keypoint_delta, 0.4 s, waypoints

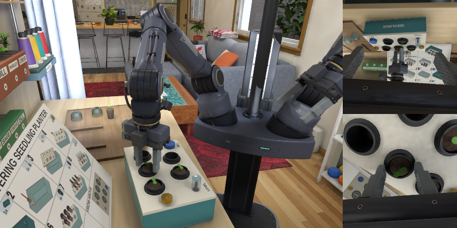R -57 395 547, 0 100 1, 88 1 -48, 44. L 320 241 586, -68 73 -5, 8 0 -100, 110. Base. Camera 1364, 1 41 91, 100 -2 0

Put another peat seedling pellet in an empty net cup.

R499485503500500501499499501 L500500500 B500500500
